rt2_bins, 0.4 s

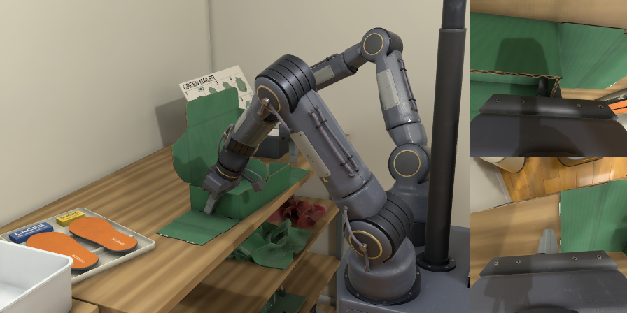R 463 -370 24, 1 0 -100, 11 99 0, 0. L 521 77 18, 48 -5 -88, 10 100 0, 2. Base. Camera -160 1219 578, 44 -84 -30, -89 -45 -4

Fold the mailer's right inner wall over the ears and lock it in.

0 129 134 122 128 128 128 255 128 128 128 128 128 128 255 128 128 128
